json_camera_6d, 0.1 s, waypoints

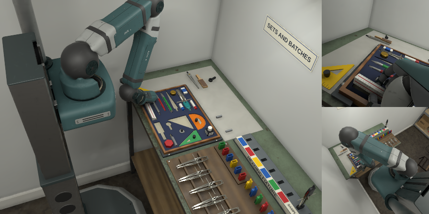R -74 -17 1530, -21 39 89, 92 -22 32, 1, tips 18 35 108, 19 56 110, 7 46 62. Base. Camera 1893, 3 -72 -70
{"arm": {"position": [-0.074, -0.017, 1.530], "rotation": [-0.319, -0.893, 0.316, 0.923, -0.217, 0.317], "gripper": 0.001, "thumb": [0.018, 0.035, 0.108], "index": [0.019, 0.056, 0.110], "middle": [0.007, 0.046, 0.062]}, "base": [0.000, 0.000, 0.000]}

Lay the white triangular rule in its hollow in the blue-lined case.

{"arm": {"position": [-0.075, -0.017, 1.530], "rotation": [-0.326, -0.890, 0.319, 0.921, -0.223, 0.320], "gripper": 0.016, "thumb": [0.017, 0.025, 0.107], "index": [0.018, 0.068, 0.107], "middle": [0.006, 0.046, 0.067]}, "base": [0.000, 0.000, -0.001]}
